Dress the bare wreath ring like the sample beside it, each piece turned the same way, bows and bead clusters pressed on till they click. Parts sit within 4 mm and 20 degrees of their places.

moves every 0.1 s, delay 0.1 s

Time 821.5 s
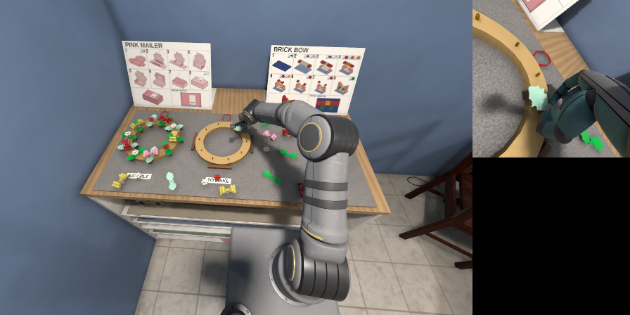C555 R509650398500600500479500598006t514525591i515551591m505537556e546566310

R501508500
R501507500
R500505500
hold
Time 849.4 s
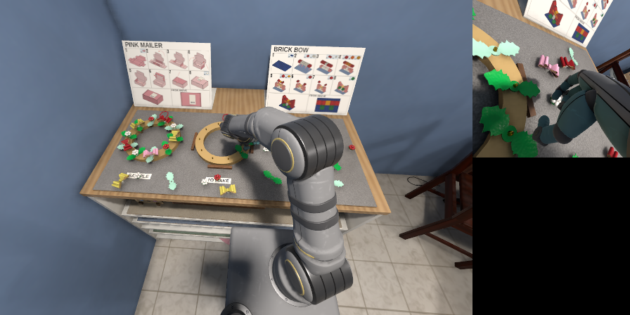C555 R522646370500600500582500557019t514517591i514562592m506536562e529555296

R540499508e516497501
hold
R511500502
hold
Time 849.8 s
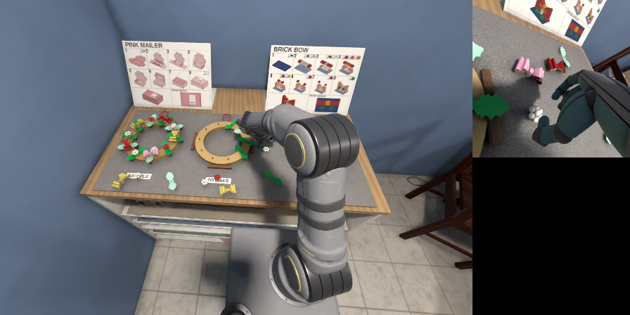C555 R534646373500600500583500556019t514517590i514562592m506536562e534553296

hold
hold
R501509500
R501519501500501500500
R501524501
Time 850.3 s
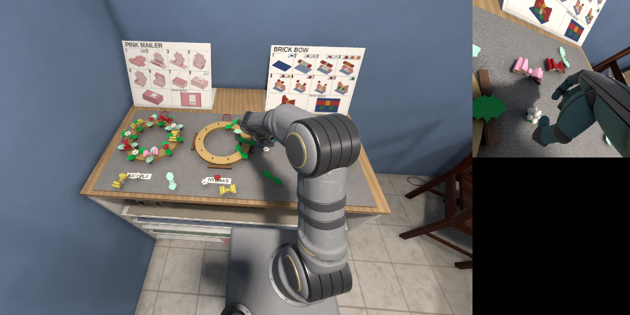C555 R534646373500600500583500556019t514517590i514562592m506536562e535554296

R500523501
R500519500
R500514500t500503500i500497500
R501509500t500505500i500495500
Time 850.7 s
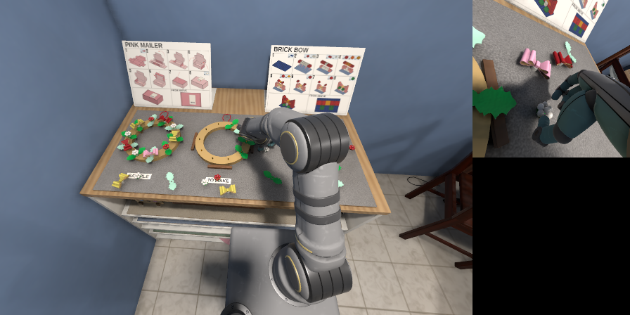C555 R534654373500600500584500555019t514517590i514562592m506536562e533557300

R501504500
Ri500495500
Rt500499500i500499500
Rt500500499i501498499m500500499
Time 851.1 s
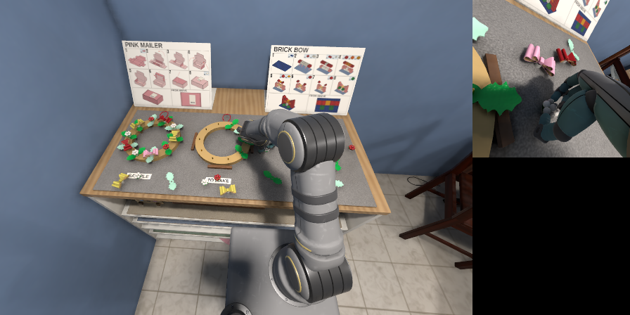C555 R534656373500600500583500555013t514521591i514557592m506536562e533557301

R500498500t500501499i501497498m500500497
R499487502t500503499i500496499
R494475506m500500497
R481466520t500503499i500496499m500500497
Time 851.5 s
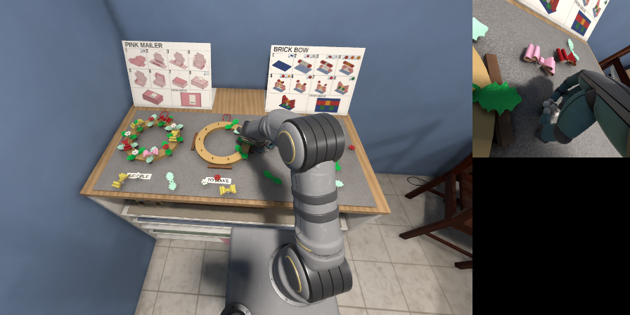C555 R534656373500600500583500555013t514521590i515556591m506536560e533557300

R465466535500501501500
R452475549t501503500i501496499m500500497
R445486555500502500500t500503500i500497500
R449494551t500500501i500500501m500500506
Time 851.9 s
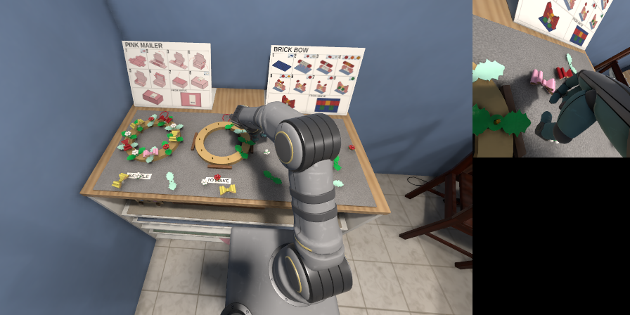C555 R525646382500600500584500554008t514524589i515552590m506537557e531559303

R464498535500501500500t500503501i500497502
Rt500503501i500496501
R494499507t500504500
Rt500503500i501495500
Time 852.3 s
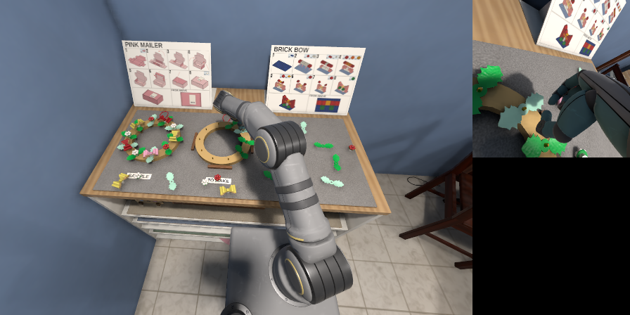C555 R512644395500600499585500553004t514526591i515549592m506536562e524573311

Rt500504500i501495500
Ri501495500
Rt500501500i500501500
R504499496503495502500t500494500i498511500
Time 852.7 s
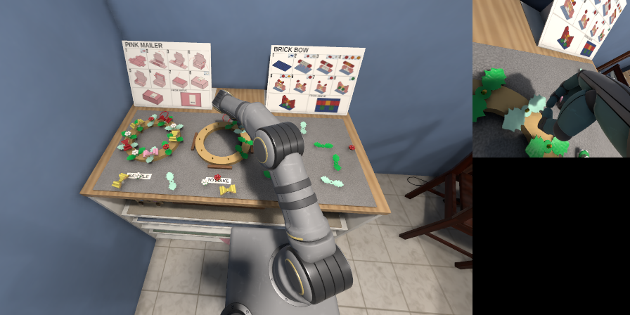C555 R512644395500600500585500553000t514530591i516544592m506536562e524573312

R508499490507488505500t499488500i497517500
R513499483512479510500t499486499i498517499
R517499478515473514500t499489500
R519500474516469517500
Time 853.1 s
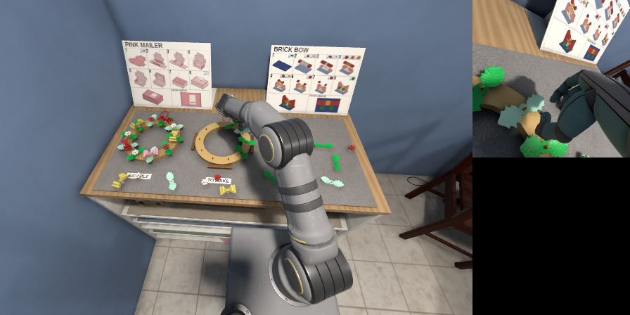C555 R513644393496600506579500562014t514521591i514558592m506537562e527566307

R520500473516467519500
R517501474513470518500
R513505475506475516500e499485475
R509504480504480514500e491493485
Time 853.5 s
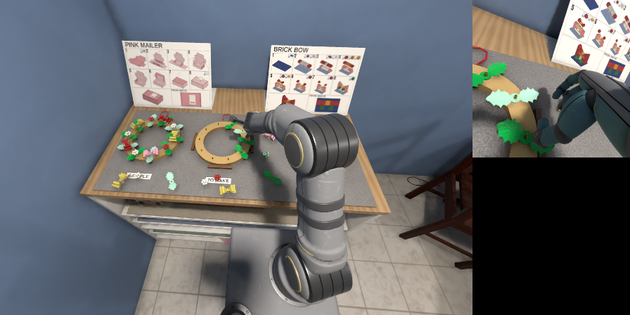C555 R519644387474595519554498584022t513515591i514563591m506537562e535553295

R508502485504483512500e494497492
R510499489506484512500e502498498
R514499487506479515500e513501505
R517500483505473520500
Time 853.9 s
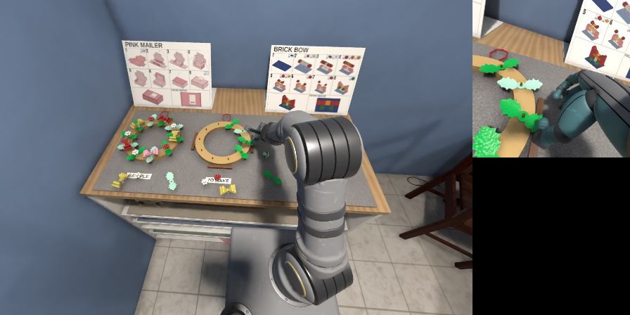C555 R521644381457589516535500594023t513515591i514563591m506537562e533551291

R519502479504468523500
R519503476502466525500
R519503476499466526500
R519504477497467525500
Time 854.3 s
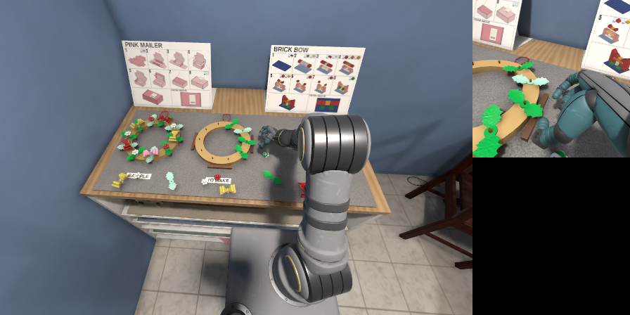C555 R525644376439579506510500600023t513515591i514563591m506537562e540553297

R517507479495470523500
R514510482495475519500
R509508488496483513500
hold
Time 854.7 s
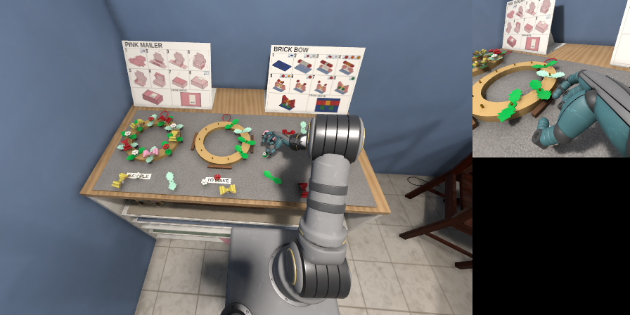C555 R530646368422558477472500596023t513515591i514563591m506537562e548564308

hold
hold
hold
hold
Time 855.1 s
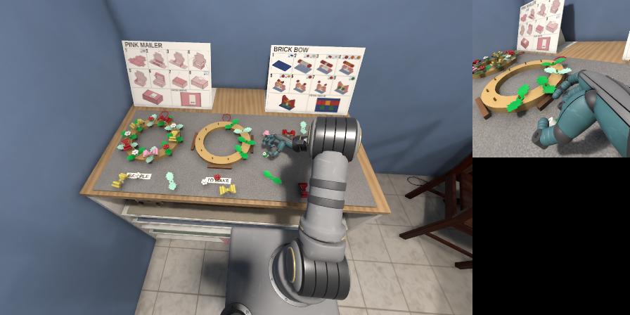C555 R531647366421553470464500593023t513515591i514563591m506537562e550568311

hold
hold
R499500501
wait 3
R500501500500501500500
R501505499500505500500
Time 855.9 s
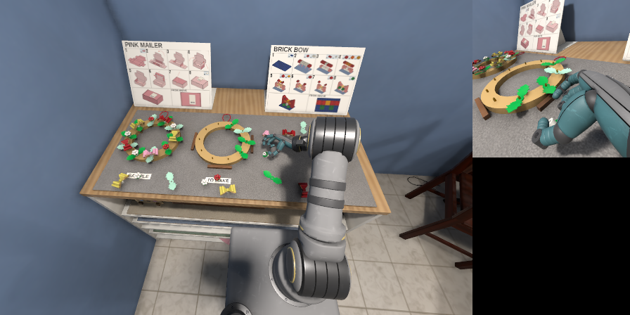C555 R531647366421553470464500593023t513515591i514563591m506537562e550568311

R501510498500510500500
R501514497500514500500
R501516496500515500500
R501517497500512500500
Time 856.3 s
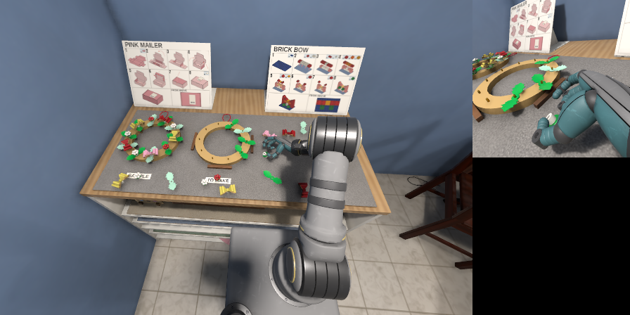C555 R531650366418553478474500597023t513515591i514563591m506537562e550567311

R501518498
R501516500
R500513500
hold
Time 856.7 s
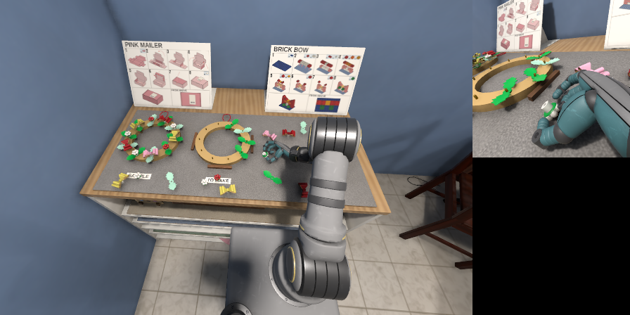C555 R531655365416553485482500598023t513515591i514563591m506537562e551568311

hold
hold
Rt500503500i500498501
Rt500505500i500495501
hold
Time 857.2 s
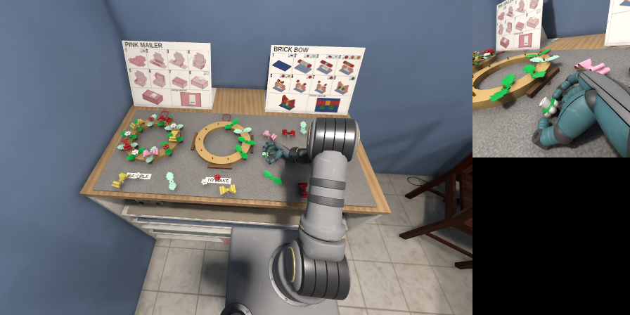C555 R531657365416553485482500598022t513515591i514563591m506537562e551569312

Rt501504500i501495500
Ri501494500
hold
Rt500498499i500499499
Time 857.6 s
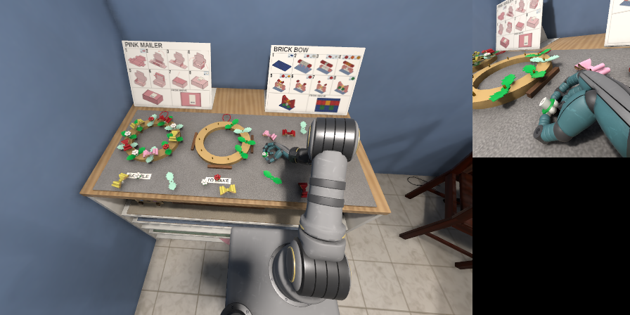C555 R531657365416553485482500598015t514520591i514558592m506537562e551569312

Rt500501499i500498498m500500499
Rt500503499i500497498m500500497
Rt500504499
Rt500504499i500496499m500500497
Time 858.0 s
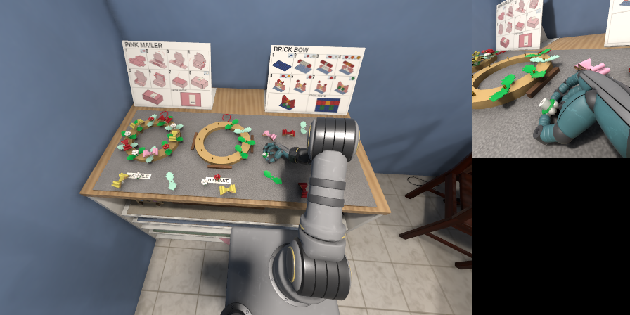C555 R531657365416553485482500598014t514520590i514555591m506537561e551569312

Ri501496499m500500497
hold
Ri501495499m500500497
hold
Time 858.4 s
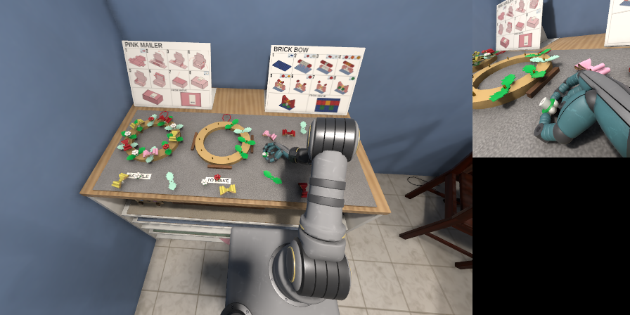C555 R531657365416553485482500598012t514521590i515556591m506537558e551569312

R501498500
R501494500m500501498
R501489500
R500484500
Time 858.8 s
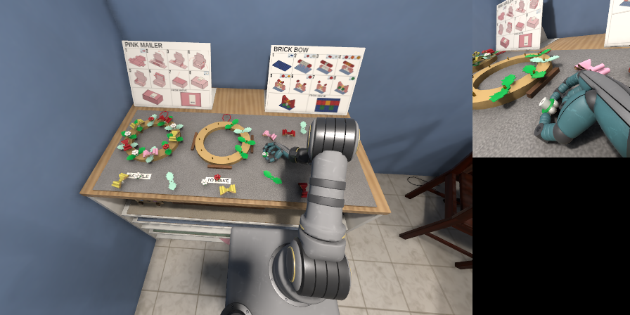C555 R531656365416553485482500598012t514521591i515556592m506537556e551569312

R500480500501500497500
R500480500501501493500
R499480500502502486500
R499480500504503477500
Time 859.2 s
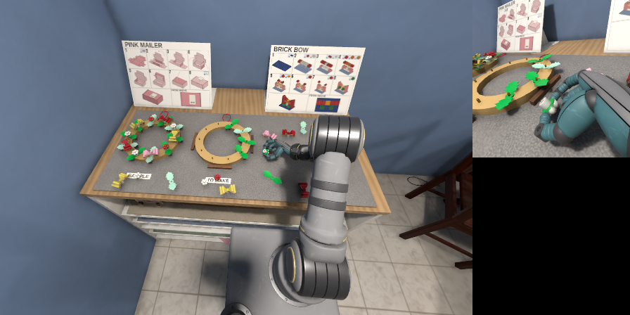C555 R531651365418555485482500598013t514522591i515556592m506538554e550565309

R498481499505504470500
R499481499505505465500
R499483499504505462500
R500485499504505461500
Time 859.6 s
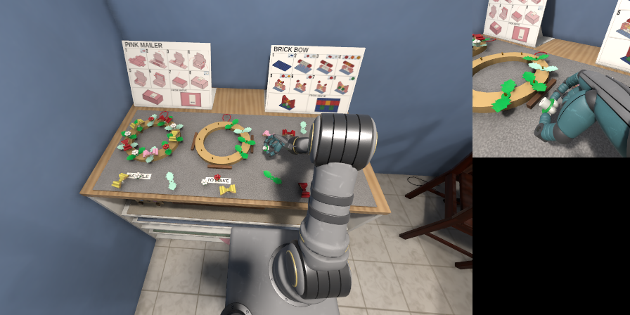C555 R531646365436576491486500599013t514522591i515556592m506538554e544554297

R501489500504505461500
R502494500503505460500
R502498501503505462500
R501501502503505466500
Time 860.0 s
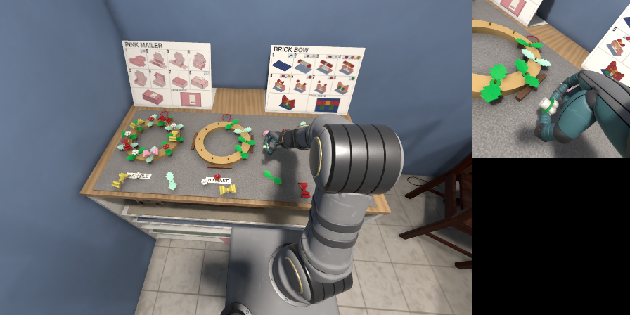C555 R532643365473596496492501600013t514522591i515556592m506538554e539546284

R500503503503504471500
R499507502502503472500
R498510502501503469500e405535491
R497511502501504465500e386559484
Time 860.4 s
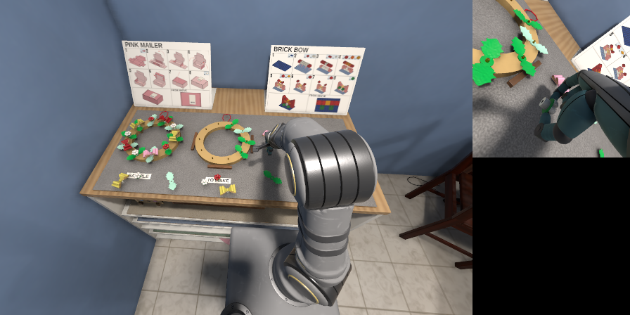C555 R534645365507600498497502600013t514522591i515556592m506538554e527547280

R496510503502504463500e382586476
R495510503502504463500e397604472
R495511502502503467500e423608473
R496511501501503473500e450594477
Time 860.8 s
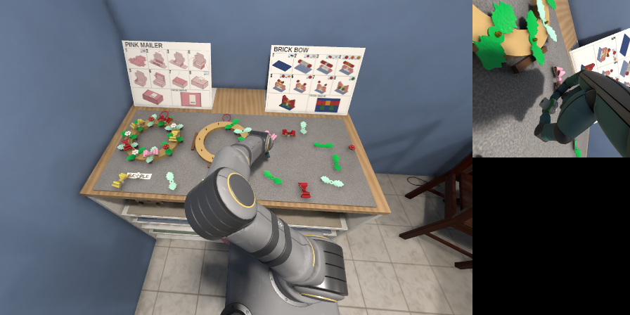C555 R535649365540592498502502600013t514522591i515556592m506538554e493569275

R499508500500502483500e474563486
hold
hold
hold
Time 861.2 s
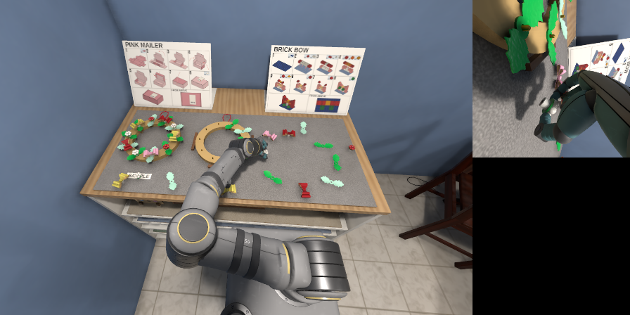C555 R534651366564577497505500600013t514522591i515556592m506538554e481592270

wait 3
R501500501
hold
R501501501
hold
hold
